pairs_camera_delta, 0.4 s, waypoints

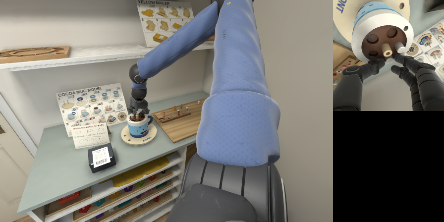R -186 4 944, -19 40 90, -94 -34 -5, 19, tips 0 -21 176, 15 24 178, -15 17 177. Base. Head -60 32. Camera 664, 0 -85 -53

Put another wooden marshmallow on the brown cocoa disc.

position x=+0 y=-18 z=-12 grip=+2 thumb thumb_x=+0 thumb_y=-3 thumb_z=+1 index index_x=+0 index_y=-2 index_z=+0 middle middle_x=+0 middle_y=+3 middle_z=+1 | base forward=+0 left=+0 turn_left=-0.1
